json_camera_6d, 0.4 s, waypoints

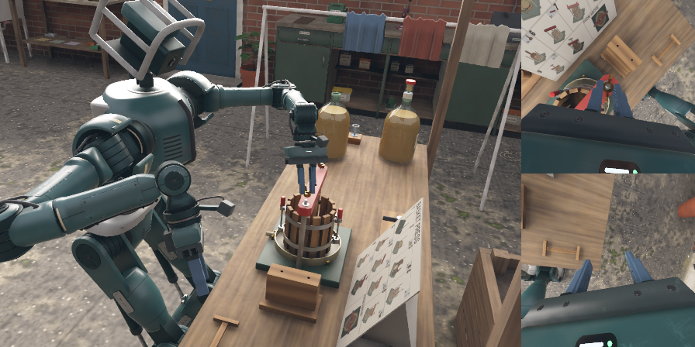R -112 208 870, 24 95 19, 12 16 -98, 60. L 130 45 1257, 4 100 7, -98 6 -21, 18. Base. Camera 913, 5 -88 -46
{"right": {"position": [-0.112, 0.208, 0.870], "rotation": [0.964, -0.254, 0.074, 0.118, 0.162, -0.980], "gripper": 0.060}, "left": {"position": [0.130, 0.045, 1.257], "rotation": [0.215, 0.062, -0.975, -0.976, 0.055, -0.212], "gripper": 0.018}, "base": [0.000, 0.000, 0.000]}

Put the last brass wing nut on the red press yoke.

{"right": {"position": [-0.112, 0.207, 0.870], "rotation": [0.964, -0.254, 0.074, 0.118, 0.162, -0.980], "gripper": 0.060}, "left": {"position": [0.128, 0.051, 1.257], "rotation": [0.216, 0.061, -0.975, -0.976, 0.056, -0.212], "gripper": 0.000}, "base": [0.000, 0.000, 0.000]}
